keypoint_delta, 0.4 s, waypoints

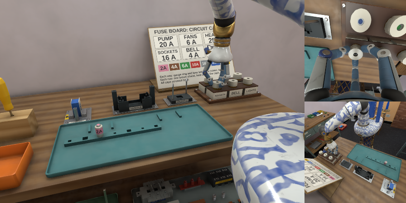R 258 294 787, -2 100 -1, 99 1 -14, 31, tips 0 -23 146, 22 12 146, -20 12 146. Base. Camera 371, -2 43 90, 100 4 0

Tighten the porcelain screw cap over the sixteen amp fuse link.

R501503499512501535484500466t500499500i501500500m499501500 B500500500
